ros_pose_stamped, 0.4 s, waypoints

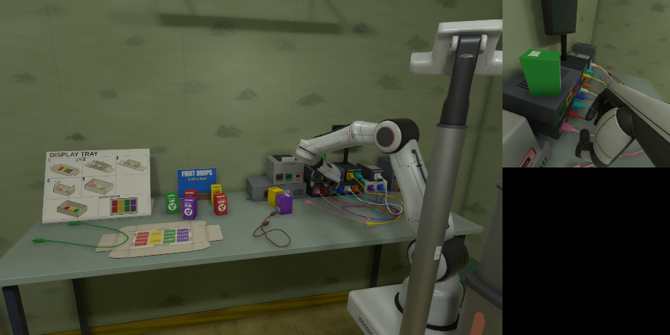R 730 35 892, 42 -2 -91, -3 -100 1, 10, tips 24 44 155, 25 90 157, 9 61 105, -14 57 94, -31 56 83. Base. Camera -563 670 1391, 94 -21 -27, -21 -98 1
pose: {position: {x: 0.7295, y: 0.0351, z: 0.8922}, orientation: {x: 0.976, y: -0.014, z: 0.215, w: 0.006}}
gripper: {position: 0.0100}
thumb: {thumb_x: 0.0239, thumb_y: 0.0444, thumb_z: 0.1546}
index: {index_x: 0.0246, index_y: 0.0901, index_z: 0.1570}
middle: {middle_x: 0.0090, middle_y: 0.0614, middle_z: 0.1053}
ring: {ring_x: -0.0139, ring_y: 0.0574, ring_z: 0.0940}
little: {little_x: -0.0307, little_y: 0.0556, little_z: 0.0832}
base: {forward: 0.0000, left: 0.0000, turn_left: 0.000}

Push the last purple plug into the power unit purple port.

pose: {position: {x: 0.7209, y: 0.0284, z: 0.9060}, orientation: {x: 0.976, y: -0.046, z: 0.214, w: 0.014}}
gripper: {position: 0.0044}
thumb: {thumb_x: 0.0244, thumb_y: 0.0474, thumb_z: 0.1541}
index: {index_x: 0.0251, index_y: 0.0856, index_z: 0.1560}
middle: {middle_x: 0.0090, middle_y: 0.0615, middle_z: 0.1050}
little: {little_x: -0.0304, little_y: 0.0556, little_z: 0.0841}
base: {forward: 0.0001, left: 0.0000, turn_left: 0.000}
